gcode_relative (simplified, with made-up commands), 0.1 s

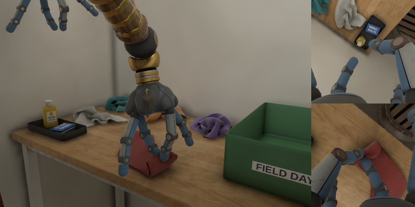R 341 -178 55, -6 -23 -97, 25 94 -23, 1, tips 0 -11 179, 115 0 177, -5 10 178, -116 0 177. L 411 248 379, 20 0 -98, -25 -97 -5, 41, tips 0 30 179, 146 0 158, 0 -30 179, -144 0 160. Base. Camera -181 -481 339, 83 50 -25, 52 -86 0

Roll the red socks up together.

T1 G91 G1 X0.3 Y2.4 Z0.1 A-1.6 B0.5 C0.1 S0.0
T2 G91 G1 X0.0 Y0.0 Z0.0 A0.0 B0.0 C0.0 S40.4
